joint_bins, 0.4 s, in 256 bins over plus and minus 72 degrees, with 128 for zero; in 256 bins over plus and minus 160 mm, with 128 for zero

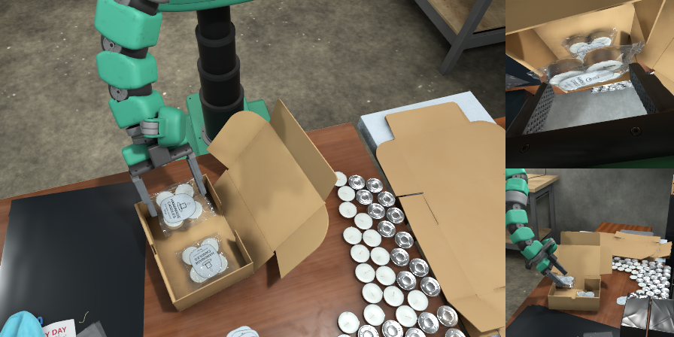R joints 50 15 -37 28 -33 -19 53, 612 -193 110, 66 14 -74, -22 98 -1, 86. Torso joints 389. Camera 970 -144 736, -52 14 -84, 26 97 0

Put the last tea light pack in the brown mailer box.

120 130 141 129 120 130 113 196 128
